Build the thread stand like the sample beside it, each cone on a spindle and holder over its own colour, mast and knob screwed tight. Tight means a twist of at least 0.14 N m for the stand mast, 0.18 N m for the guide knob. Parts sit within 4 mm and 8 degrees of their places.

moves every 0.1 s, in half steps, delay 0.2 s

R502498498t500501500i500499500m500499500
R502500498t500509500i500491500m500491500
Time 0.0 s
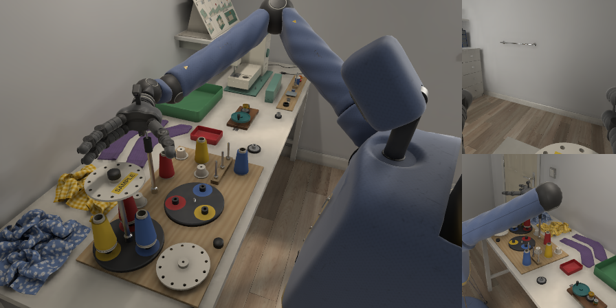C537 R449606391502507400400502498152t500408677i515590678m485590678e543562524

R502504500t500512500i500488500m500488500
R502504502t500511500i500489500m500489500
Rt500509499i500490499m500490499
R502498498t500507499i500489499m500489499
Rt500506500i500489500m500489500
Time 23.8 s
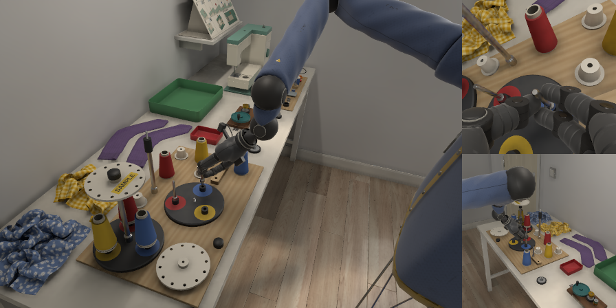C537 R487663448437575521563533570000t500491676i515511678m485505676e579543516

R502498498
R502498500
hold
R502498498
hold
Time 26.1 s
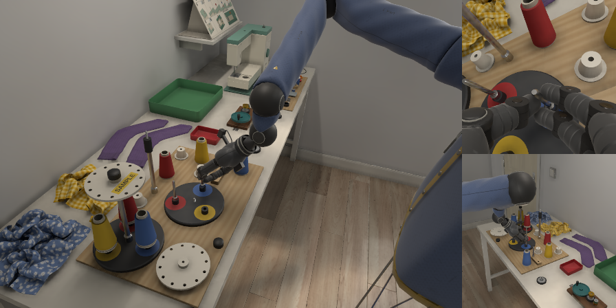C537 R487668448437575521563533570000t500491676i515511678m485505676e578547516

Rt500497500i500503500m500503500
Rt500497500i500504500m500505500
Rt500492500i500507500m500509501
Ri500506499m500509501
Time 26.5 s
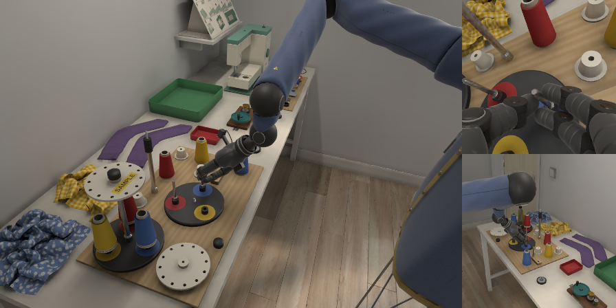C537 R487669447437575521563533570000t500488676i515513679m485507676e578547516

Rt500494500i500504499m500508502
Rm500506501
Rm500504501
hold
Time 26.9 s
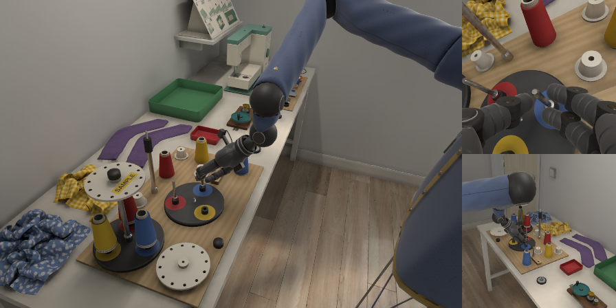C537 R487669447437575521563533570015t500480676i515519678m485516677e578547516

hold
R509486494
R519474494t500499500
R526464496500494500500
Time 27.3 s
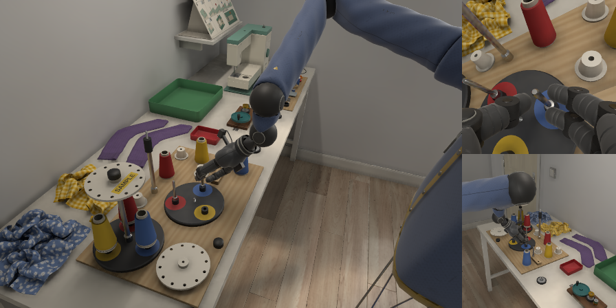C537 R487668447437575521563533570017t500480676i515519678m485519678e579547516

R528464506500488498500e547470528
R532460525500480498500e583460549
R534456541500472498500e621472571
R533458554500468498500
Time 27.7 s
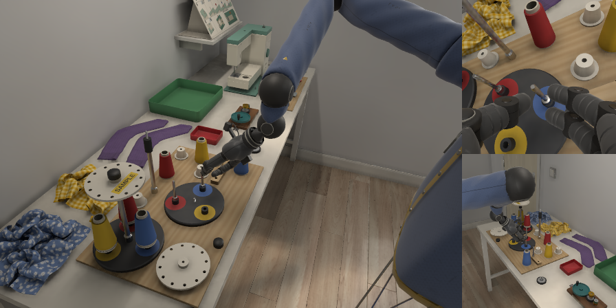C537 R492662448436575517559533573018t500479676i515519678m485519678e583542519

R530468561499462496500
R523474563499458496500
R522480567499454496500
R524488577499446496500e643526549
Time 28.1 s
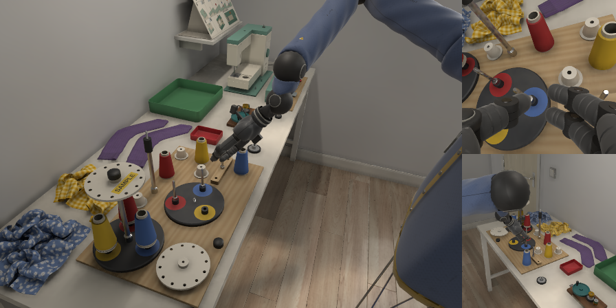C537 R499655459436577502541532586018t500479676i515519678m485519678e609538533

R530498587501440496500e634520539
R538514586501442496500e605526527
R541530571499450496500e576526519
R529536545500466498500
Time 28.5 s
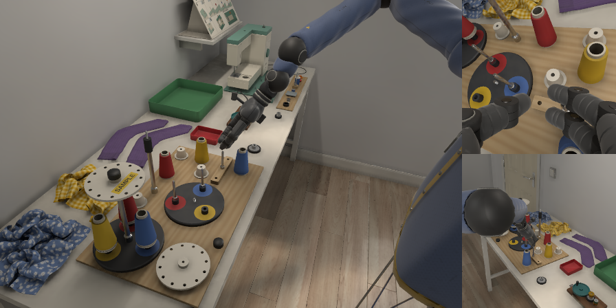C537 R504653475442579479507530595018t500479676i515519678m485519678e637542543

R514532517500480500500
R504524501502490500500
R497514497
R497506495
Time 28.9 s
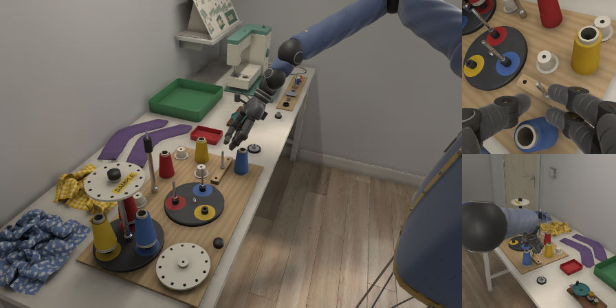C537 R510661483449579467486531594018t500479676i515519678m485519678e647546546

R499500496
hold
hold
hold
hold
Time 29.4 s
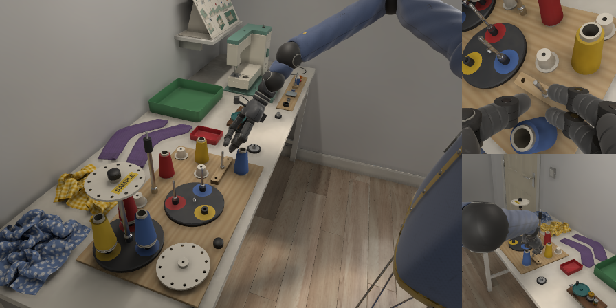C537 R509662483449580467486530594018t500479676i515519678m485519678e646547546

hold
R499496496
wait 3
R494510493
R487524489
R480536484498500498500
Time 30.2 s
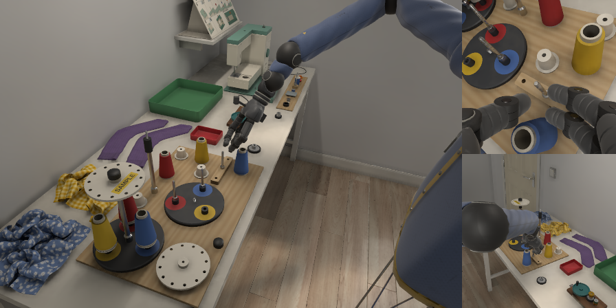C537 R509662482449580467486530594018t500479676i515519678m485519678e645547546

R478536483t500503500i500496500m500497500
R483528488t500504500m500496500
R491516490t500504500i500495500
R497504495t500504500i500495500m500496500
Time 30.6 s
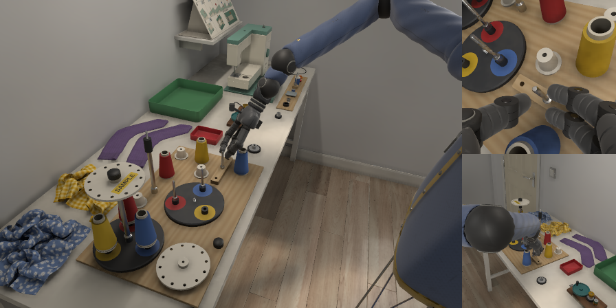C537 R505670480450580466486531594015t500480676i515518678m485518678e638552545

Rt500504500i500495500m500496500
R500498498t500504500i500495500m500496500
Rt500504500i500495500m500496500
Rt500504500i500495500m500496500
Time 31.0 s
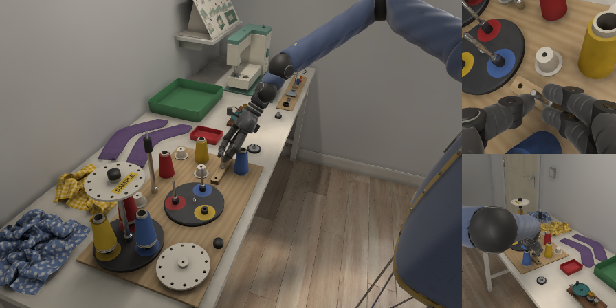C537 R504671479450579466486531594005t500485676i515512678m485513678e637553545

Rt500499500i500500499m500496500
R502494498t500501500i500499499m500501500
R502482498t500504498i500496498m500499499e504490499
R499470496t500508497i500493498m500497498e502482498
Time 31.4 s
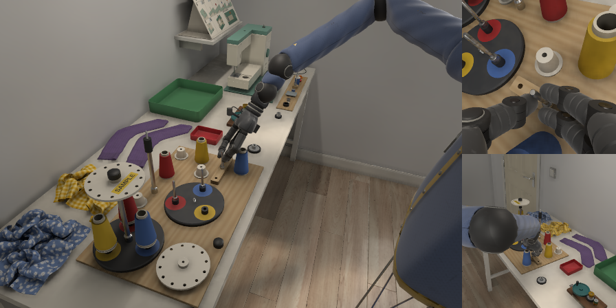C537 R504671479450579466486531594001t500487677i515510678m485509678e637553545

R498462492t500510496i500491497m500494498
R495462487502502500500t500508497m500495498
R490468465502508500500i500490496
R480474439500512500500m500498499
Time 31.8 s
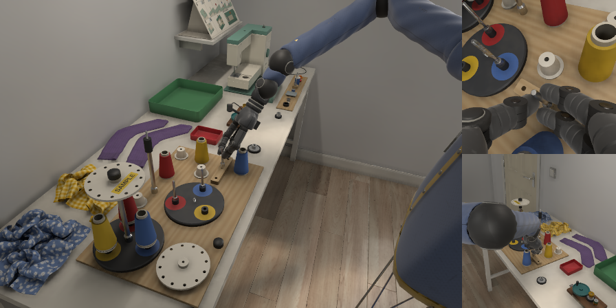C537 R504667479449579466486531594000t500489676i515510678m485507676e638550545

R477480409500518500500e443492484
R477484390500522500500e423492477
R479486382500524500500e411492471
R481488381500524502500e401492463
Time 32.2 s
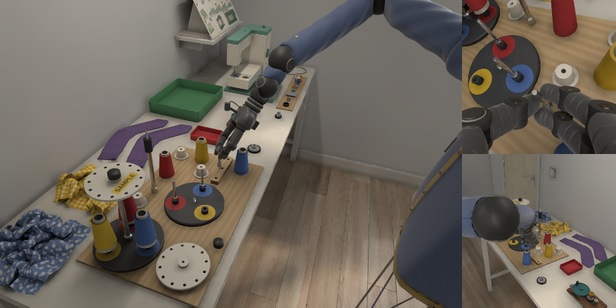C537 R500661465446580472496531595000t500490676i515510678m485505676e626546541

R481492381500522502500e393490455
R479494384500518500500e387490446
R475496393500514500500e390492441
R477500407500512500500
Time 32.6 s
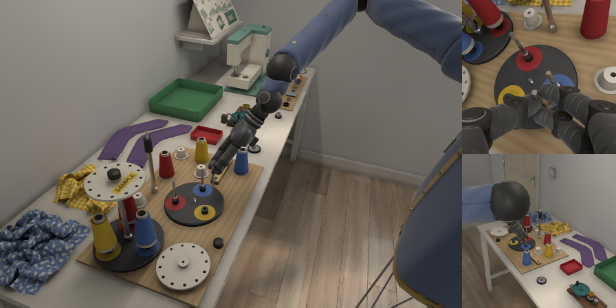C537 R495660441442579481511531594000t500490676i515510678m485505675e604543532

R483508436500508500500
R492510463
R496512484
R499512494
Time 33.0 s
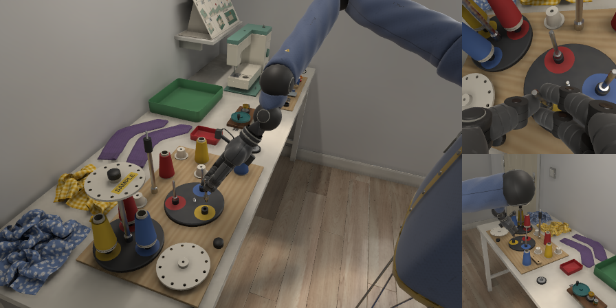C537 R491660426441580485518531593000t500490676i515510678m485505675e590542523

R500506498
hold
hold
R502498498500502502500
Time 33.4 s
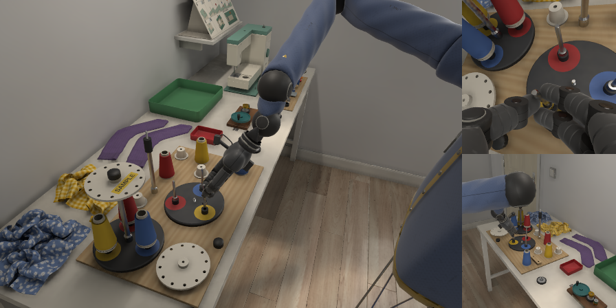C537 R490663424441579485518531593000t500490676i515510678m485505675e587545522

R501502496503502503500
R503504495503500503500
R503504495
R501504496500500502500
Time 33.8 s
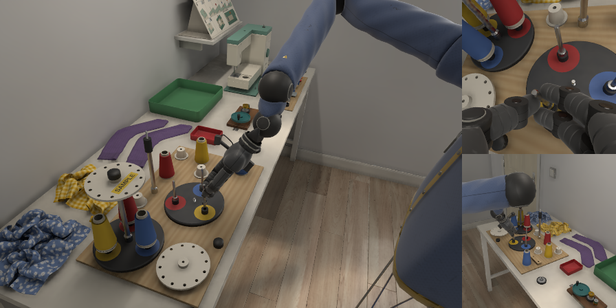C537 R490663424440579486519531593000t500490676i515510678m485505675e587545522

R501504496
R502506498
R502506498
R502506498
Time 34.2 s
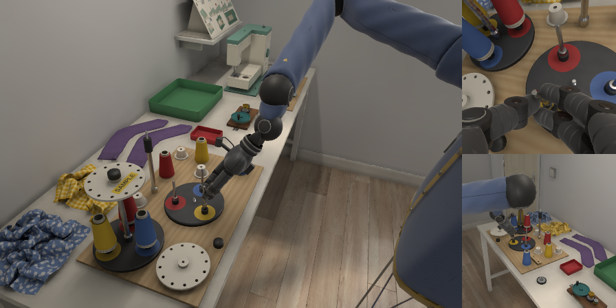C537 R491665423439578487518530594000t500490676i515510678m485505675e587547522

R500506498
R500506498i500489496
R500506498
R502506498
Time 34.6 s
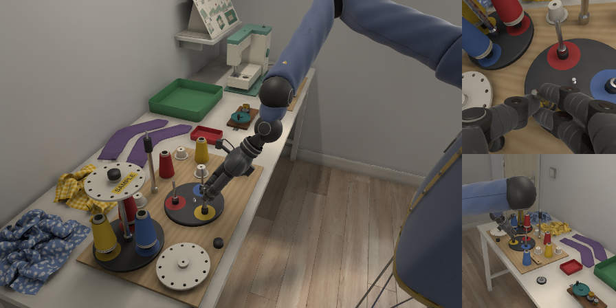C537 R491666423439578487518530594000t500490676i515510678m485505675e586548523

hold
R502500498t500503499i500494498m500499500
R500500498t500501500i500500499m500500501
Rt500499500i500502500m500502500
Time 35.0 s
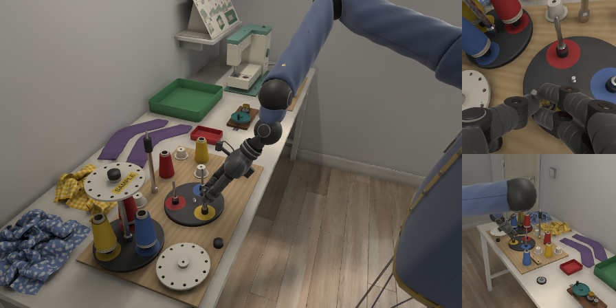C537 R491668424439578487518530594000t500490676i515510679m485505675e586550523

Rt500497500i500503500m500503500
Rt500496500i500503500m500505500
Rt500492500i500508500m500509501
Rt500493500i500507499m500510501
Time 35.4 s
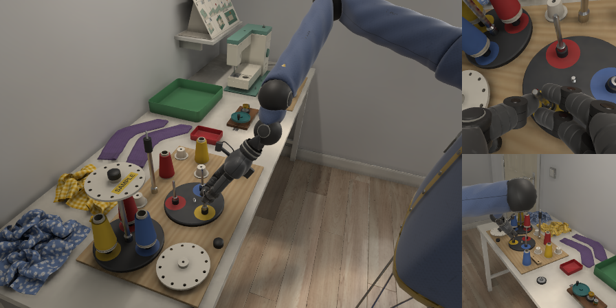C537 R491668424439578487518530594000t500488676i515512679m485506676e586550523

Ri500505499m500508501
Rm500506501
Rm500503501
Rm500502501
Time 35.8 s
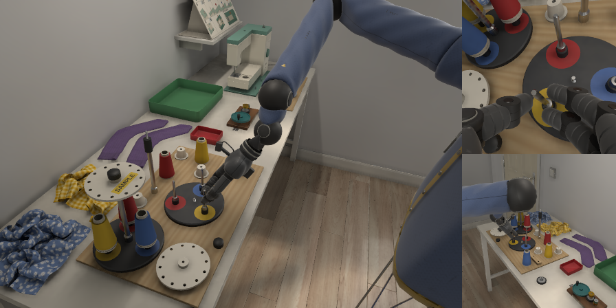C537 R491668424439578487518530594014t500481676i515519678m485515677e586550523

hold
Ri500499500
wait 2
R508486498e509486504
R517474502t500495500i500505500m500505500
R525464509502500502500t500486500i500513500m500513500
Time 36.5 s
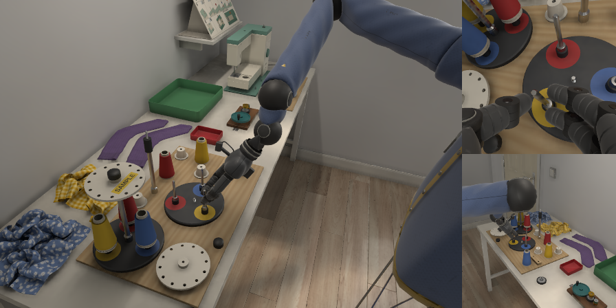C537 R491668424439578487518530594016t500480676i515519678m485519678e586550523

R529464520504498501500t500485500i500515500m500515500
R527472547507498503500
R523484575512496506500
R514500597518494508500e580504545
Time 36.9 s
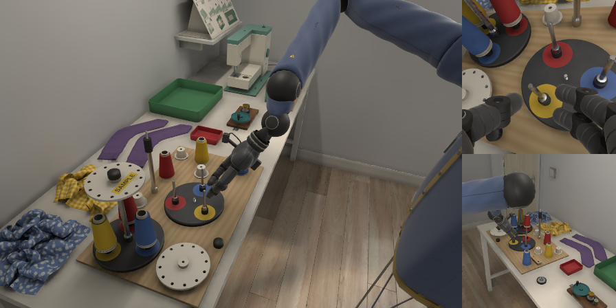C537 R496661429438578488517528595044t500466676i515532678m485532678e594543526

R504510606527492512500e571510539
R491516605538490514500e547512526
R481516603546488514500e526512515
R471518597549490509500
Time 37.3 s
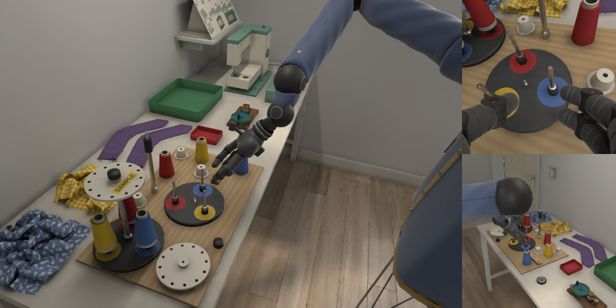C537 R497662451433574498510511599047t500464676i515534678m485534678e607544534

R468516585545492506500
R471518562532496505500
R478518538519498504500
R485516516
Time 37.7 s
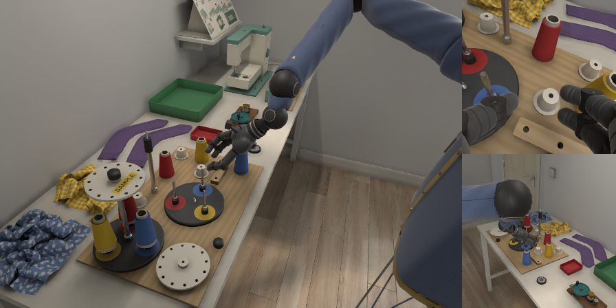C537 R491666469428568515503482598047t500464676i515534678m485534678e607546534

R491512504
R496506499502500500500
hold
hold
